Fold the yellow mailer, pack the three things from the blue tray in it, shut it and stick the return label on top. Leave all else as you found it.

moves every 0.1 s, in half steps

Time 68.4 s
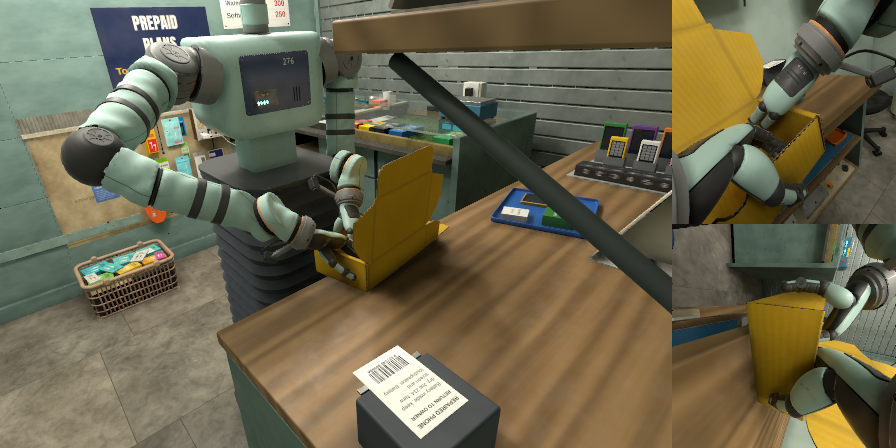C526 R502604415556567451567500575015t513533604i518562605m503559604e403535401 L494608440462591482454498589039t512486605i517433606m504434604e497588540

hold
hold
hold
hold
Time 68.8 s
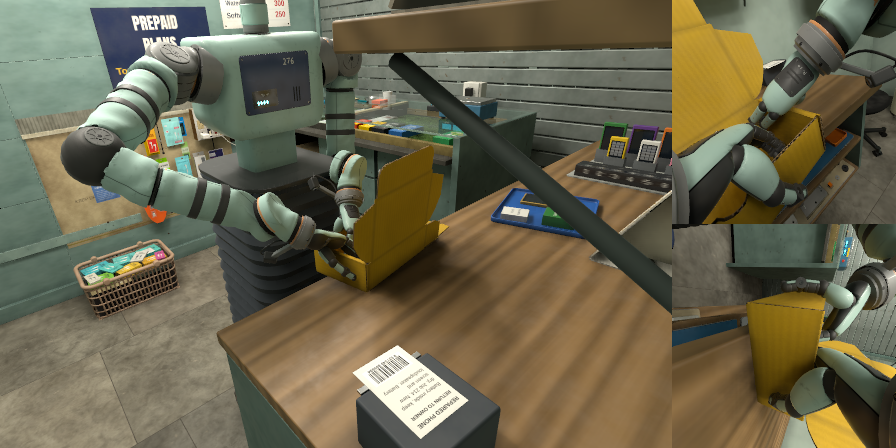C526 R502604415556567451567500575015t513533604i518562605m503559604e403535401 L494608440462591482454498589039t512486605i517433606m504434604e497588540

hold
hold
hold
hold
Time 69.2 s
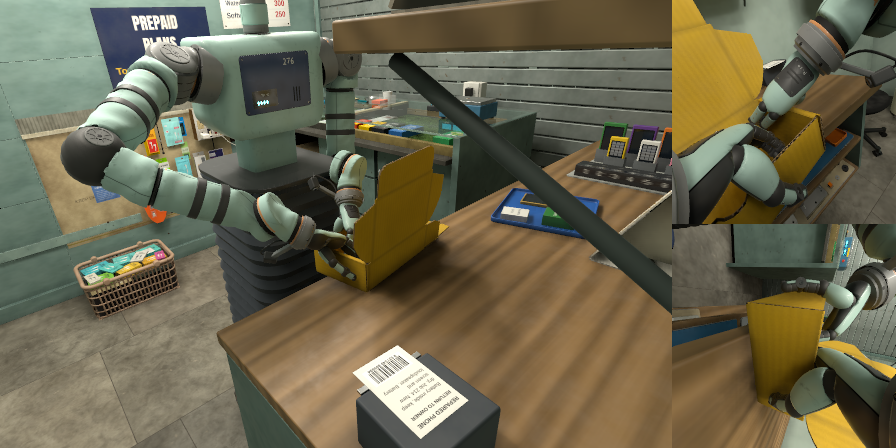C526 R502604415556567451567500575015t513533604i518562605m503559604e403535401 L494608440462591482454498589039t512486605i517433606m504434604e497588540

hold
hold
hold
hold
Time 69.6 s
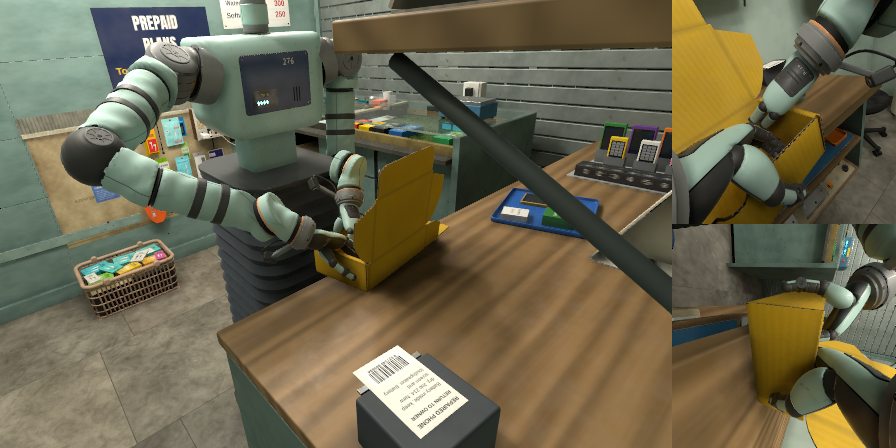C526 R502604415556567451567500575015t513533604i518561605m503559604e403535401 L494608440462591482454498589039t512486605i517433606m504434604e497588540

hold
R503492505505498497500
R502492504510498490500
R501492506512500489500
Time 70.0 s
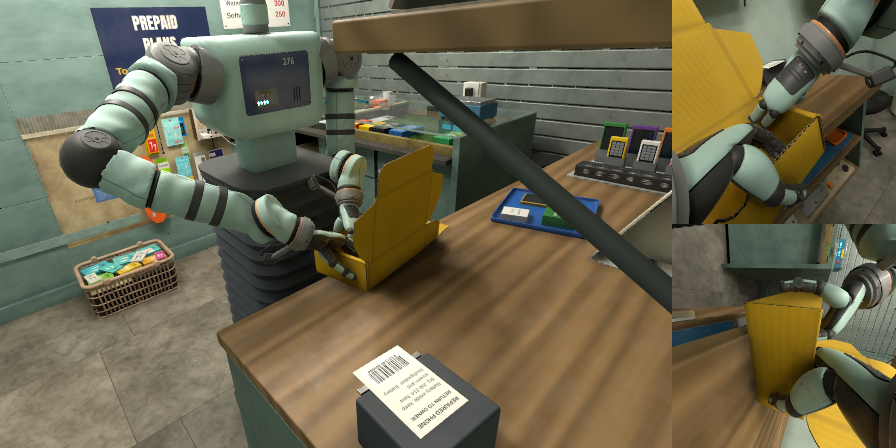C526 R502604415558567454566494575014t513533604i518561605m503558604e401537402 L494608440462591482454498589040t512486605i517433606m504434604e497588540

R502492504510500490500
hold
R503494505503500497500
hold
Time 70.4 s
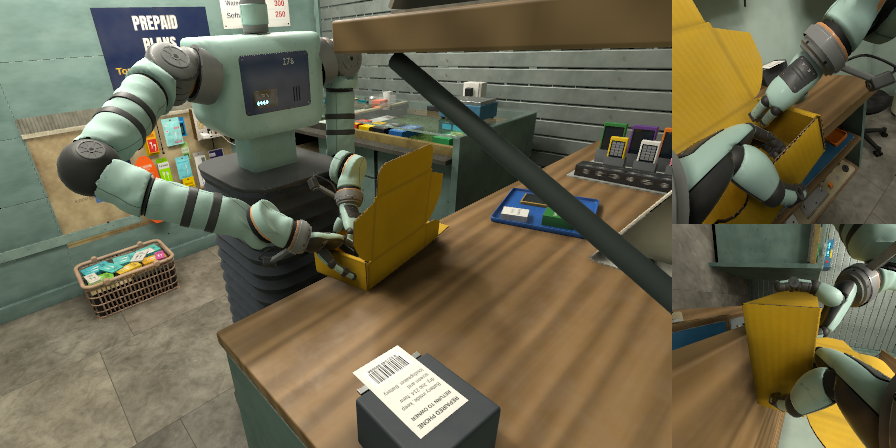C526 R502604415561567457566488574013t513533604i518560605m503559604e398541404 L494608440462591482454499589040t512486605i517433606m504434604e497588540

hold
hold
R502498501500500500500
hold
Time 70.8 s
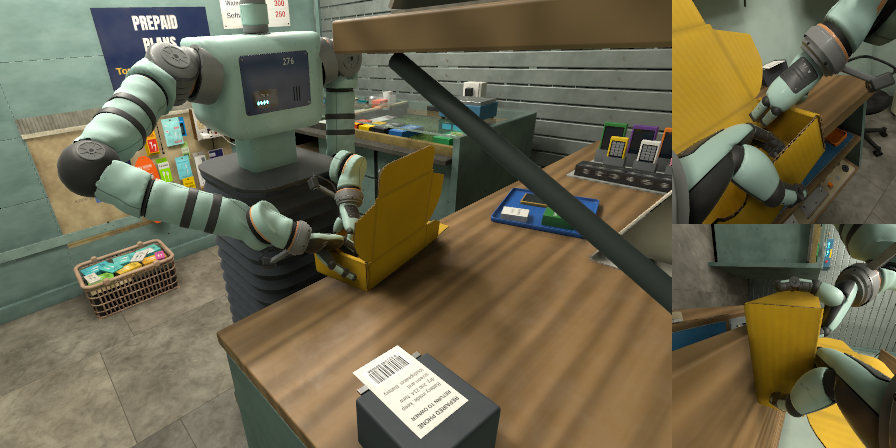C526 R502604415561567457566488574013t513534604i518560605m503559604e398541404 L494608440462591482454499589040t512486605i517433606m504434604e497588540

hold
hold
R502498501
hold
hold
Rt503524487m501493498
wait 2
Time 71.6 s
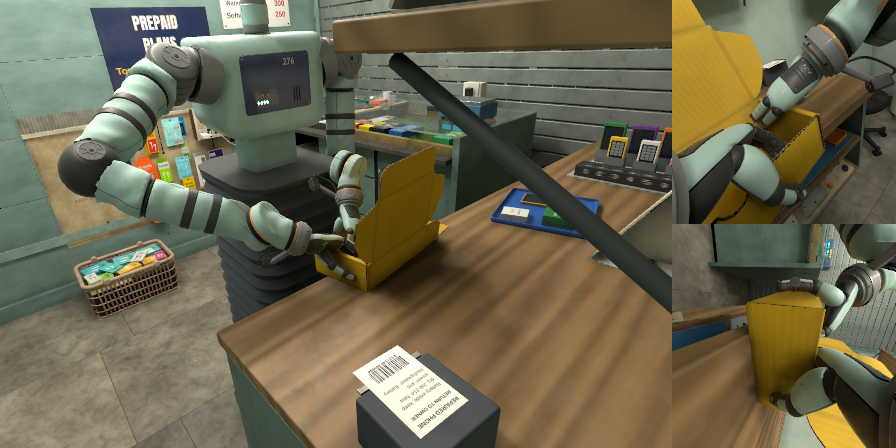C526 R502604414561567457566488574012t513534603i518560605m504559605e398541404 L494608440462591482454498589040t512486605i517433606m504434604e497588540

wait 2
Rt502520490i499490497m500494498
Rt501508497i500496499m500498499
Rt500499500i500501500m500501500
Rt500499500i500501500m500501500
Rt500499500i500502500m500502500
R500498500t500499499i500502500m500503500
Rt500495500i500505500m500505500
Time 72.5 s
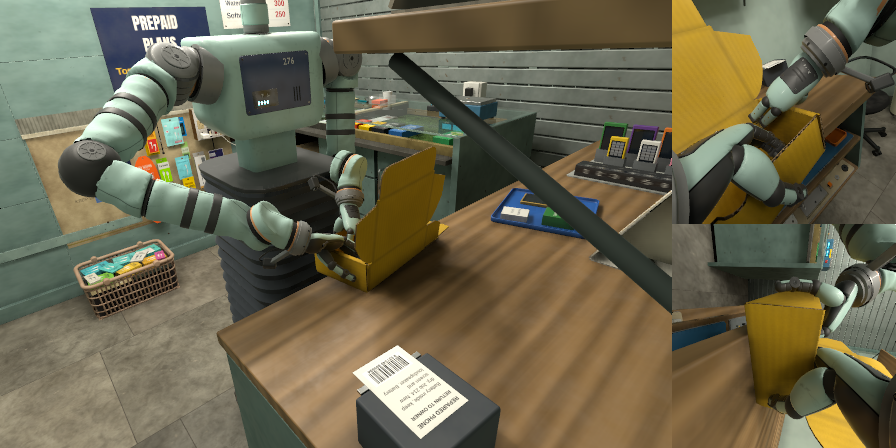C526 R502604415561567457566488574019t513531604i518563605m504561605e398541404 L494608440462591482454498589039t512486605i517433606m504434604e497588539

Rt500486500i500506500m500507500
Rt500485500i500506500m500505500
Rt500490500i500504500m500502500
R502498501500500503500m500498500
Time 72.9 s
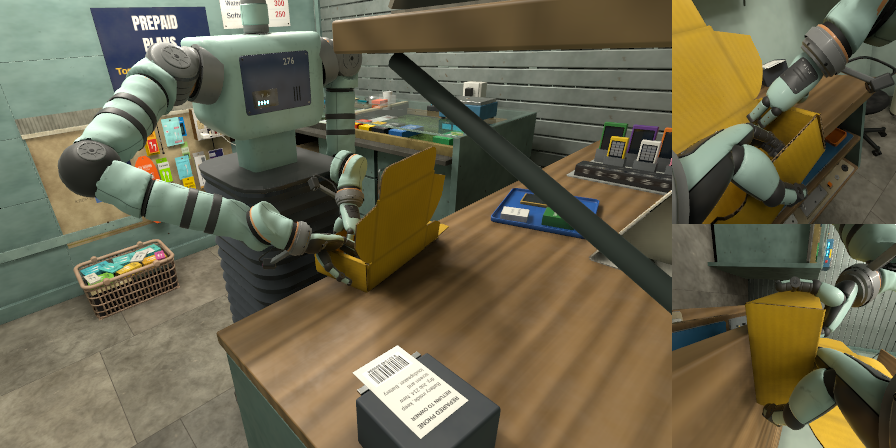C526 R502604414561567457566488574039t513518604i518570605m504568605e398541404 L494608440462591482454498589039t512486605i517433606m504434604e497588539

R504496508504498511500i500499501m499497501
R507496514508496519500i500497501m499496501
R507500511508498525500i500495500m500496500
R506504508508498528500i500495500
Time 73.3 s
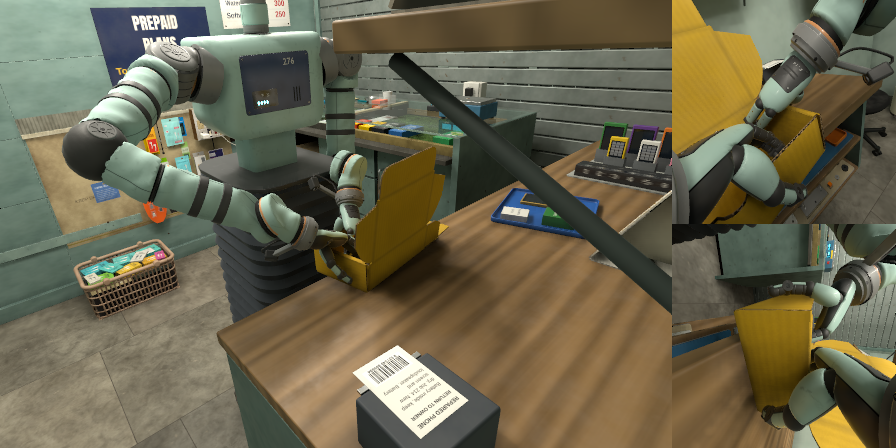C526 R502605416553575461566493575037t513517604i518568606m503564606e407531400 L494608440462591482454498589039t512486605i517434606m504434604e497588539

R505504507513498526500i500495500
R501504506515498525500i500495500
R501506506515498525500i500497500
R500504503514500524500i500498500m500498501
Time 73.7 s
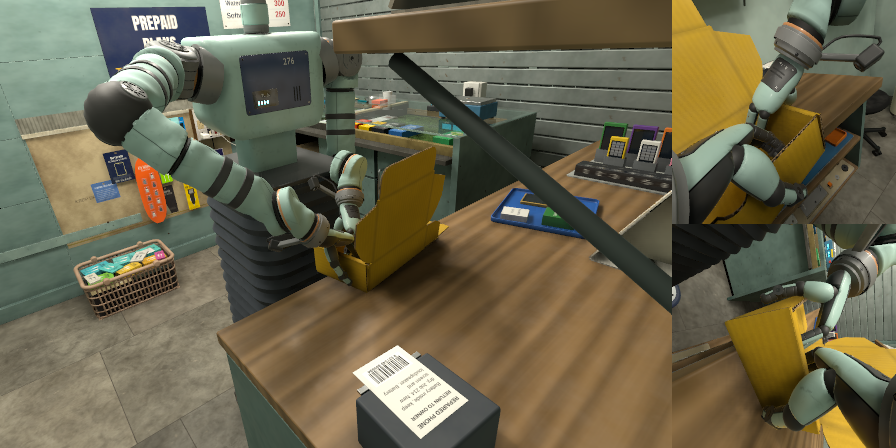C526 R502607418538588470566498575034t513517604i518563605m504562605e421518398 L494608440462591482454498589039t512486605i517433606m504434604e497588539

R499502502509500518500t500503500i500499500m500496500
R497500500m500495500
R498496499t500503501m500497500
R497496497t500503501m499500500
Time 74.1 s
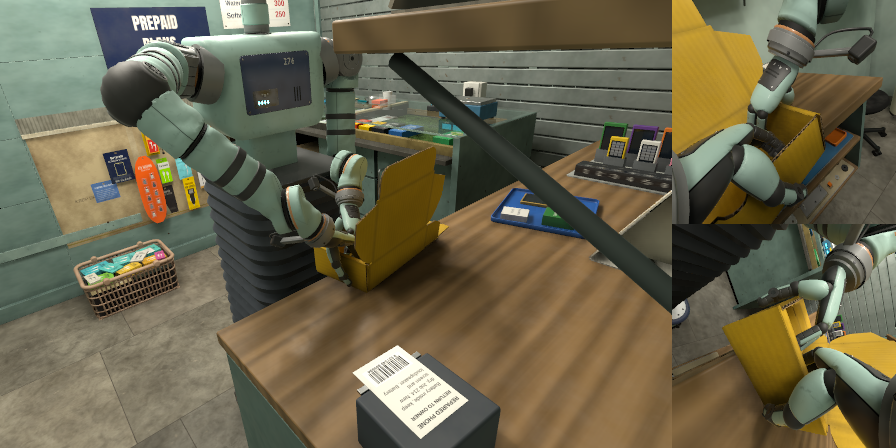C526 R502607418531591474566500575030t513519604i518563606m504560606e427513399 L494608440462591482454498589039t512486605i517433606m504434604e497588539

R497498497t500503501
R497498497t500505500
R497498497t499506500
R497498497t499506500
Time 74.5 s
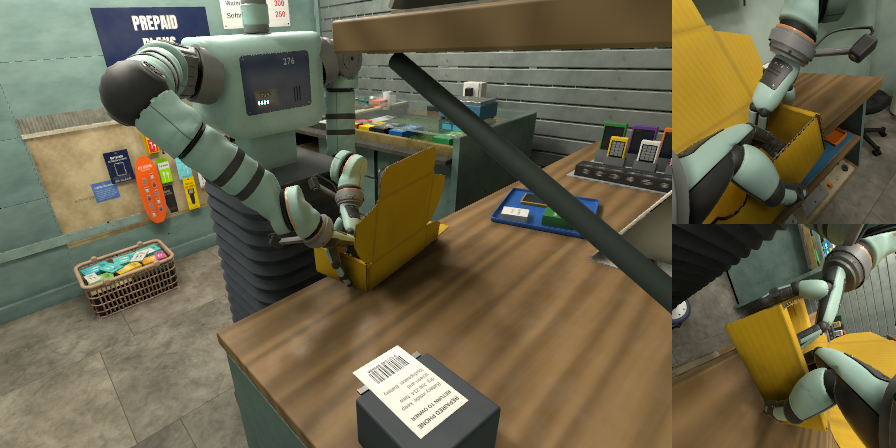C526 R502607417531591474566500575027t513522605i518563606m503561606e426513398 L494608440462591482454498589039t512486605i517433606m504434604e497588539

Rt500506500
Rt500505498i500495499m501497499
Rt502515494i499488497m501492497
Rt503525488i499481495m501489496
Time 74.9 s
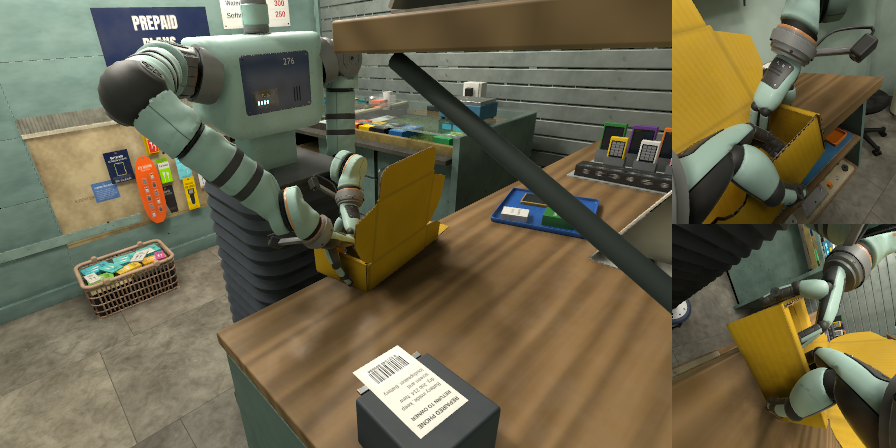C526 R501608417531591473566500575020t513527604i518560605m503559605e426513398 L494608440462591482454498589039t512486605i517433606m504434604e497588539

Rt503527487i499482495m500489497
Rt503527487i500483495
hold
Rt503526488
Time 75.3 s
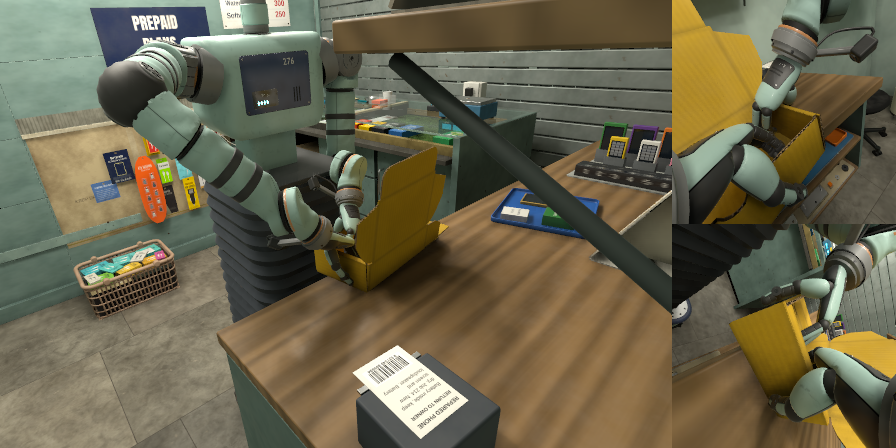C526 R501608416531591473566500575009t513531603i518553604m503553604e426513398 L494608440462591482454498589039t512486605i517433606m504434604e497588540

hold
Ri499491497
Rt504525488i499489496m500493498
R504494508498500499500i499488496
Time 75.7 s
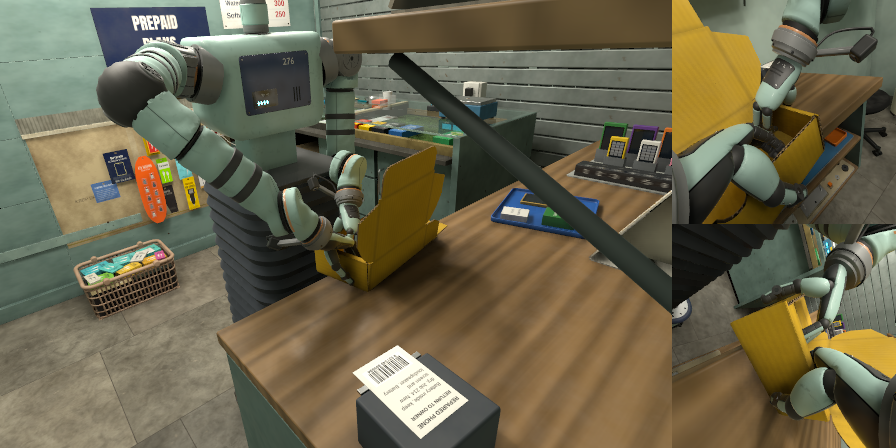C526 R501608416531591473566500575004t513534603i517551603m503551604e426513398 L494608440462591482454498589039t512486605i517433606m504435604e497588540

R501494508492498491500t504525487
R500496510485498480500
R499494507480498474500
R499492507477498474500
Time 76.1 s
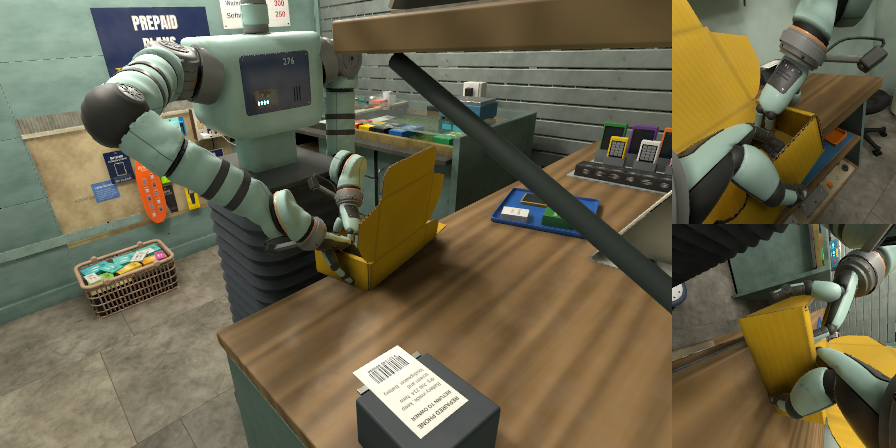C526 R501608416542584465565500576004t513534603i517550604m503551604e416522398 L494608440462591482454498589040t512486605i517433606m504435604e497588540

R501492506477500474500
R502494504479500475500
R502500501484500482500i500490496
R503508500
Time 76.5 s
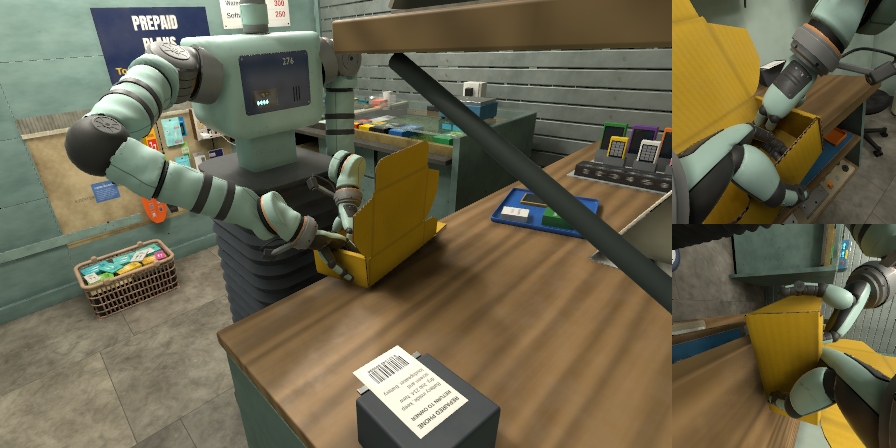C526 R501606417552572454566501575004t515533604i518549603m503550604e407532400 L493608440462591481454499589041t513487605i517433606m504434604e497588540

R503516500
R503520500i499489495m501494497
R503524500
R501526498495496491500t501522490i499491497m501495498
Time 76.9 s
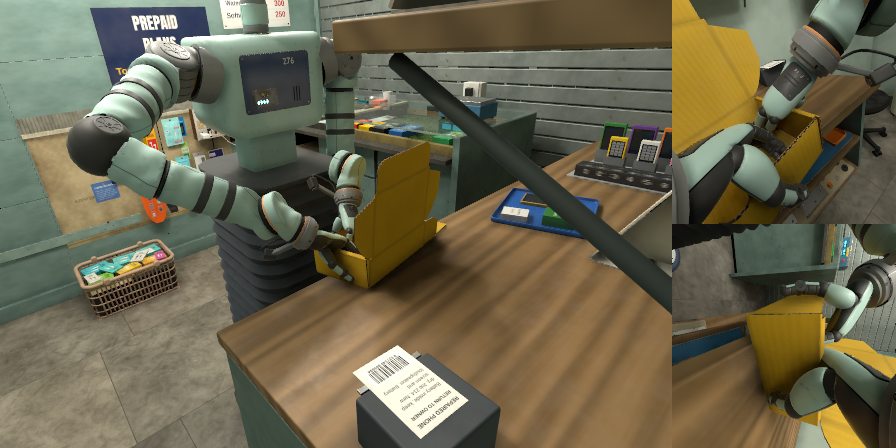C526 R501606417550573454567501575004t515533604i518549603m504550604e408532400 L493608440462591482454499589040t513487605i517433606m504434604e497588540

Rt500509497i500497499m500498499
R501524498t501500500i500501500m499501500
hold
Rt500501499
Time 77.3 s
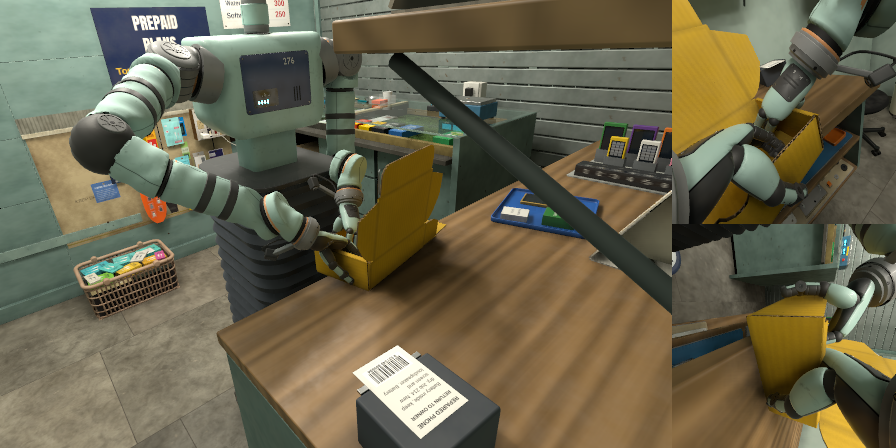C526 R501607417549574455567501574008t515530604i518550603m503551604e408531400 L493608440461591482455498589039t513486605i517433606m505434604e497588539

hold
Rt500503499
Rt498500500i500501502m501500501
Rt498503499i500503501m501501501
Rt499509497i500499500m501499500 L501510498t500499500
R498506499493494486500t501519493i499492497m500496498 L502500504t500501500i500499500m499499501e515502504
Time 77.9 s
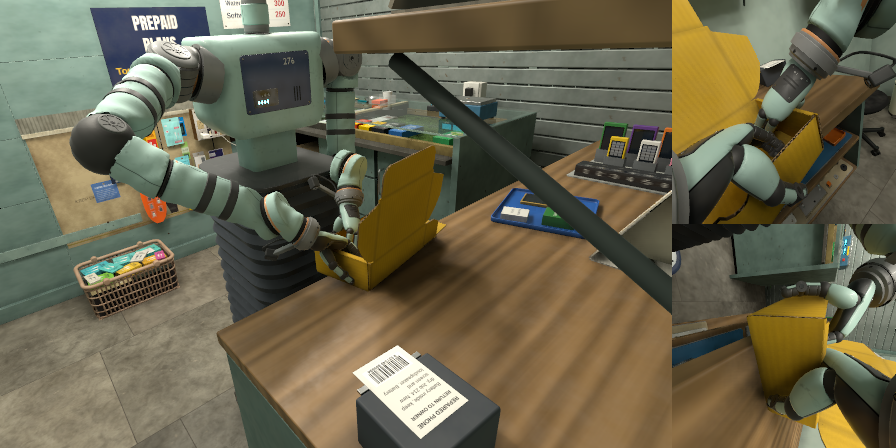C526 R501607417549574454567501575008t514530604i518551604m504551605e409531400 L493608440461591483455498589039t513485605i517433606m505434605e497588539

R500494500493492486500t503528487i499485494m500492497 L505486509t500503500i500498500m499497501e529502506
R503494500t503527486m500492496 L505482507t500505500i500497500m499497501e523500503
R503496503t502527486i500486494m500492497 L502488504t500505500e510498500
Lt500504500m500498500
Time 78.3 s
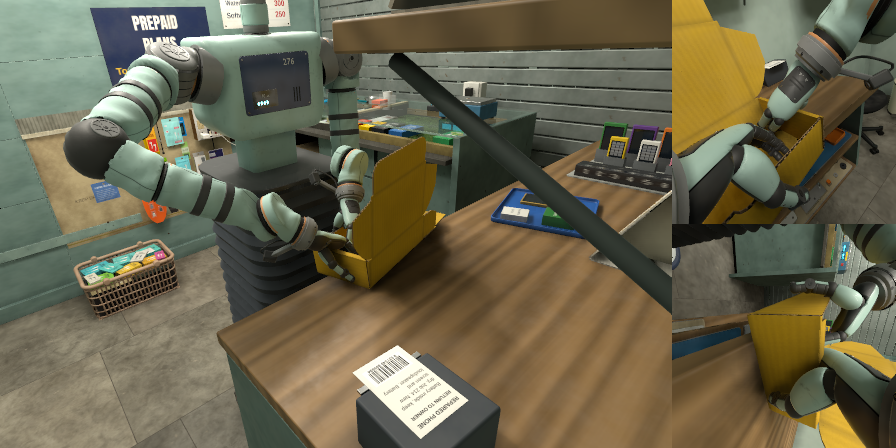C526 R501606416553571455565500576004t514533603i518549604m503550604e406532400 L494606441461591484455496589047t513490605i517431606m504431606e501588540

Lt500503500
Ri498486494
hold
R499498502500500500500
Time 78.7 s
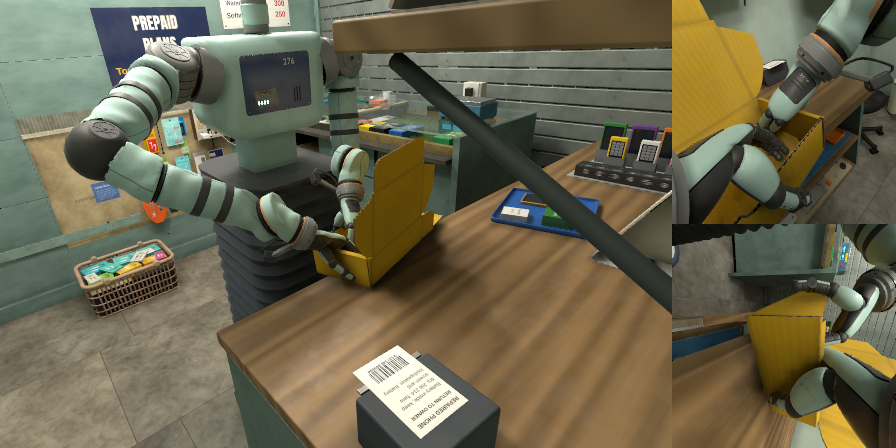C526 R501606417554571455564500576004t514533604i517549604m503550604e406533400 L494605442461591484455496589049t513492605i517431606m504430605e501588540

Lt499500499
hold
hold
Lt499499500
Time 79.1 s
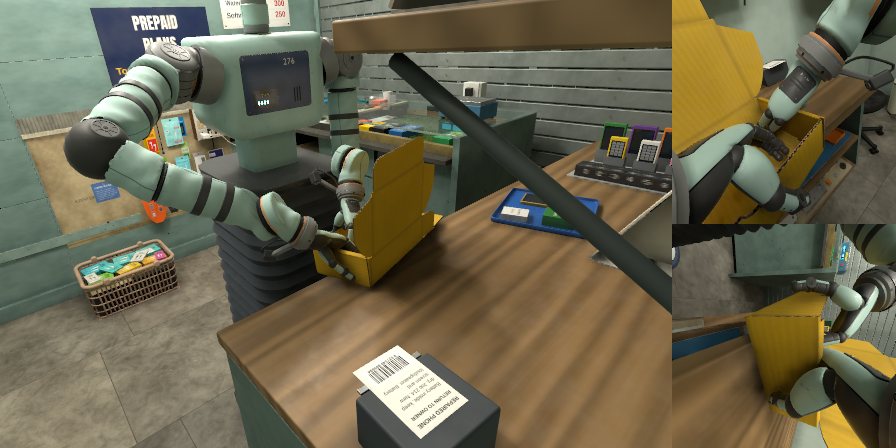C526 R501606417553571455565500576004t513533604i517549604m503550604e406532400 L494605441461591484455496589049t512492604i517431606m504430605e501588540

R502498501 Lt500499501
R502498501498498496500 L505476509e520500501
R502500501497498495500 L515442520e551498498
L521422525498500499500e573492493
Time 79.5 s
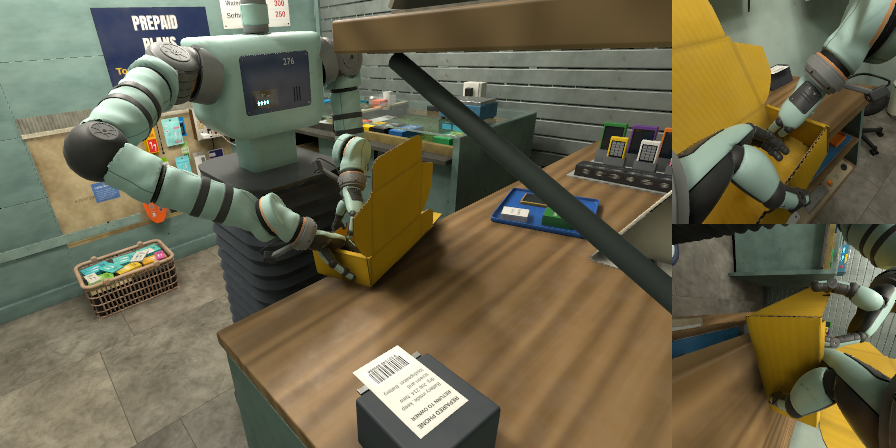C526 R501606417555570454564500577004t513533604i517549604m503550604e405533401 L496597444461591483455497589049t512491605i517430606m504430605e507588540

R502500501497500497500 L524418527m500501500e581486486
R502500501497502497500 L530438527498508499500t500495500i500506500m500506500e582482495
R502500501500506497500 L541470523494524495500t500489500i500511500m500512500
R502500501500510497500 L549488522489532494500i500512500m500512500
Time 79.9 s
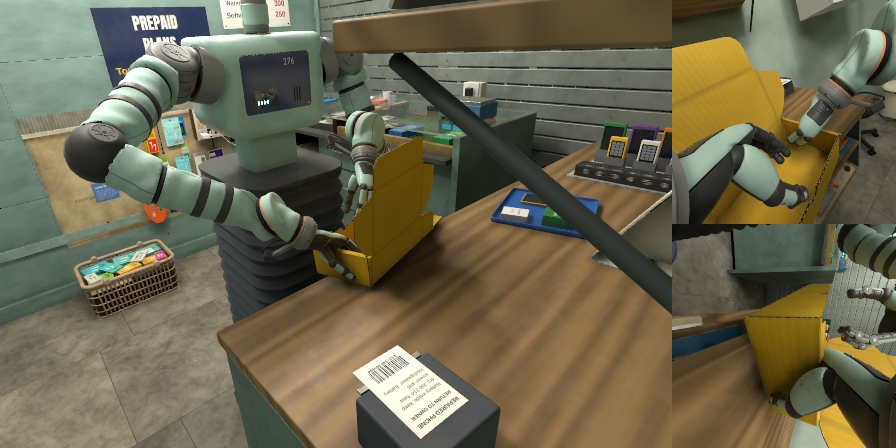C526 R501606417554570453567500575004t513533604i517549604m503550604e405534401 L504587449462591484465502594035t512485605i517437606m504438605e524584540

R500500503497512497500 L551492523489534494500t500489500i500513500m500512500
R500500503497514497500 L551492523489534494500t500488500i500507500m500510500
R499500502498516499500 L549494522489532494500i500507500m500505500
R497498503500512497500 L549494522489532494500t500495500i500505500m500504500
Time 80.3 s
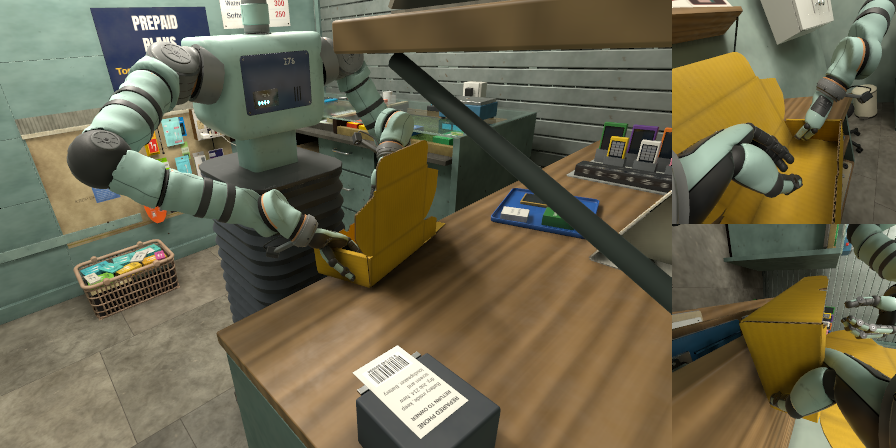C526 R501606417548570447574500567004t512533604i517549604m503551605e404537402 L515586454463592486491511599013t512473605i517448606m504448606e539579549

R499498504498508496500t504525488i500487495m501491496 L549494522489534494500t500496499i500504499m500502499
R500496503498506499500t502513495i500494498m500495498 L549494522489534494500t501490496i500508497m500505498e541472526
R500494503t500500499i500501500m499500500 L549494522489532494500t500499500i500501500m500501500e534474522
R497490503t500499500m500501500 L549494522489532494500e532472518
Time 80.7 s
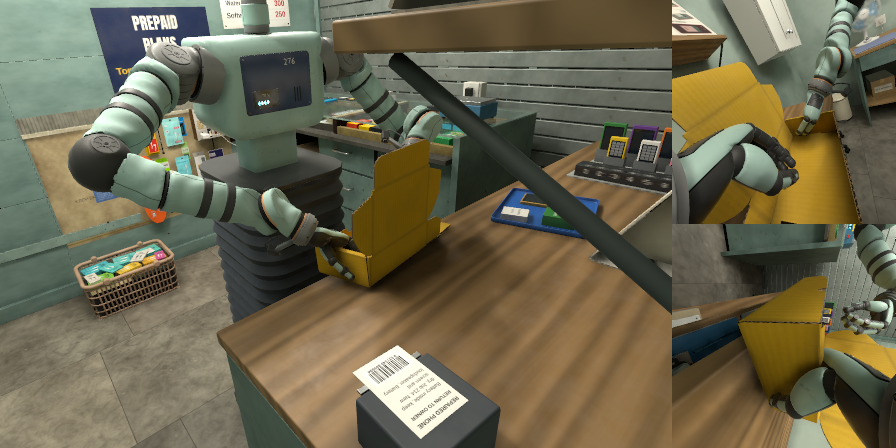C526 R501605417547569445576500565005t512532604i517549604m503551605e404538402 L525585458464592488514518597002t513467603i517454604m504452604e548572555

R496486505t500499500i500502500m500502500 L549494522489532491500i500497501e530474514
R496488505t500499500i500502500m500503500 L549494522489534491500e526476509
Rt500498499i500503500m500504500 L548494524489534494500
Rt500488500i500510501m500509500 L536494516493524496500
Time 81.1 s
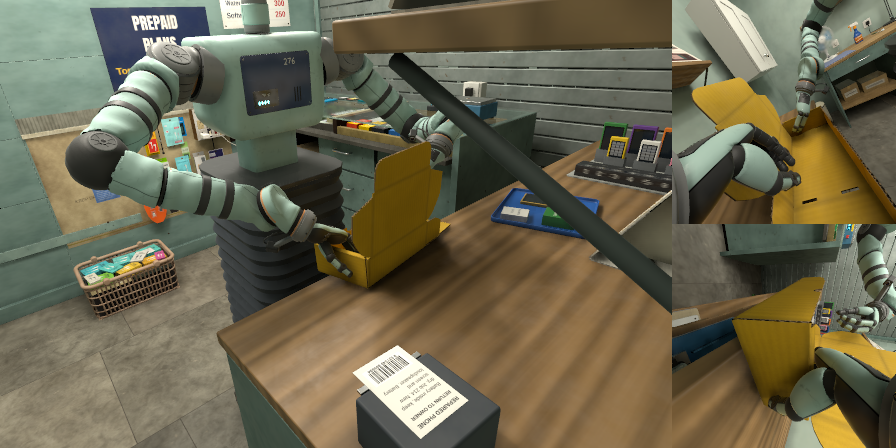C526 R501604418547569445576500565012t512529604i517553604m503555605e403537402 L538584463466593488541526588008t512471605i518451605m504450605e554566558

Rt501486500i500512501m500509500 L513496506497510497500
Rt501489501 L500496503
Ri500504500
hold
R499496502t500499500
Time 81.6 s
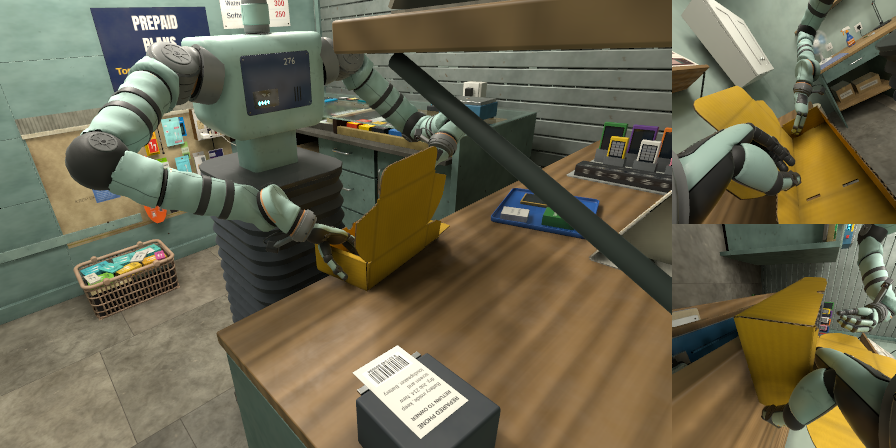C526 R501604418547569445576500565034t513517605i517563605m503563605e403538402 L539584464467594489543526586008t512471605i518451605m504450605e555565558

R497488503498498499500t500497500i500502501m501502501 L506500505
R495460506497490497500t500491500i500508501m501508501 L534508522500500503500
R493436512498482499500t500486500i500513500m500513500 L558516540
R498438522506484505500t500485500i500515500m500515500 L569518546500498503500
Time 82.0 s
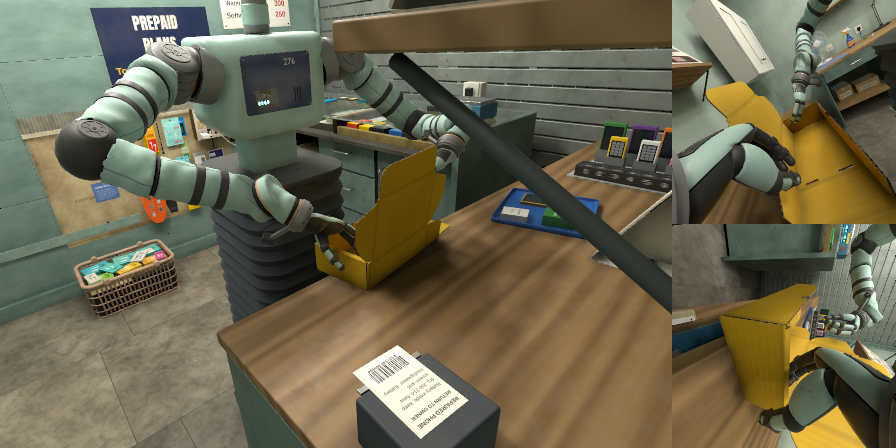C526 R500596419552568448571500570048t513510605i517570606m504570606e402531400 L546586468465593489543526587008t512471605i518451605m504450605e556564562

R505450525514490511500t500489500 L571524537500498503500
R508468525517494517500 L563536505500500503500
R509484523520498519500 L551548475
R511492522520502519500 L534552453e495518434
